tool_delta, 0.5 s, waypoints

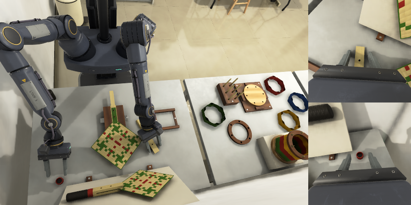R -237 884 80, 9 61 -78, -99 0 -12, 54. L 177 926 214, 35 77 -54, -84 0 -54, 53. Base. Camera 942, 17 88 44, 98 -19 0

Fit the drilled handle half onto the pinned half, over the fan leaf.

R500500499 L500500501500500500447 B500500501
